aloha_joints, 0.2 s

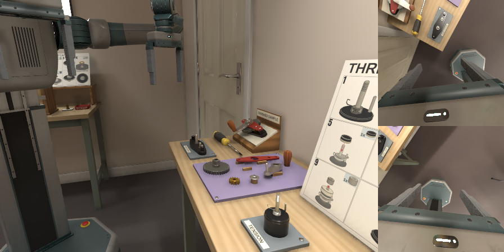R joints 99 20 -80 121 -76 97 -78, 443 -23 286, 0 0 -100, 0 -100 0, 128. L joints 95 77 -83 131 99 -98 55, 422 399 238, 0 0 -100, 0 -100 0, 128. Torso joints 703. Base. Camera 1054 -207 289, -64 73 -26, 76 65 -4
[1.653, 1.341, -1.441, 2.280, 1.722, -1.716, 0.951, 1.00, 1.728, 0.354, -1.401, 2.110, -1.329, 1.685, -1.359, 1.00, 0.703, 0.000, 0.000, 0.000]

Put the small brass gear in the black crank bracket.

[1.655, 1.344, -1.440, 2.284, 1.724, -1.717, 0.953, 1.00, 1.729, 0.353, -1.400, 2.114, -1.328, 1.685, -1.354, 1.00, 0.703, 0.042, 0.000, 0.000]
